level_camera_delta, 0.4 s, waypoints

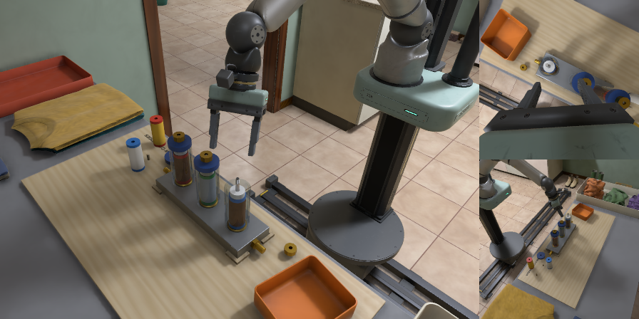R -8 466 624, -11 93 -35, -96 -1 27, 72. Base. Camera 688, 1 63 78, 100 -1 0

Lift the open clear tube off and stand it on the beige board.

R511533445493504502500 B500500500
